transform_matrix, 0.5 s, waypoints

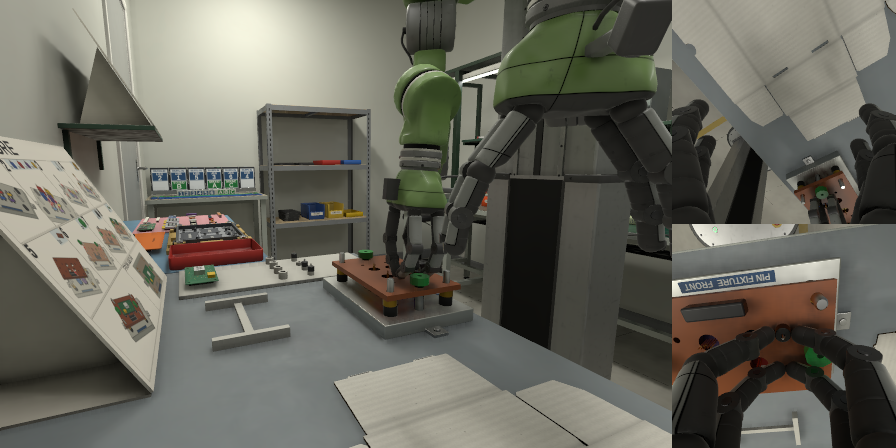R 349 129 71, 8 -1 -100, 10 100 0, 14, tips 19 -15 145, 18 15 145, -18 9 146, -18 -7 146. L 404 398 174, 0 0 -100, 83 -56 0, 126, tips 18 74 147, 18 -74 147, -18 -74 147, -18 74 147. Base. Camera 661 585 228, -38 -91 -16, -92 39 -1
right matrix: -0.992 0.096 0.084 0.349 0.095 0.995 -0.006 0.129 -0.085 0.002 -0.996 0.071; gripper: 0.014; thumb: 0.019 -0.015 0.145; index: 0.018 0.015 0.145; middle: -0.018 0.009 0.146; ring: -0.018 -0.007 0.146
left matrix: 0.558 0.830 0.002 0.404 0.830 -0.558 -0.001 0.398 0.000 0.003 -1.000 0.174; gripper: 0.126; thumb: 0.018 0.074 0.147; index: 0.018 -0.074 0.147; middle: -0.018 -0.074 0.147; ring: -0.018 0.074 0.147
base: 0.000 0.000 0.000

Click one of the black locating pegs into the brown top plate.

right matrix: -0.992 0.096 0.084 0.348 0.095 0.995 -0.007 0.129 -0.084 0.001 -0.996 0.074; thumb: 0.019 -0.015 0.146; index: 0.018 0.015 0.146; middle: -0.018 0.014 0.146; ring: -0.018 -0.015 0.147
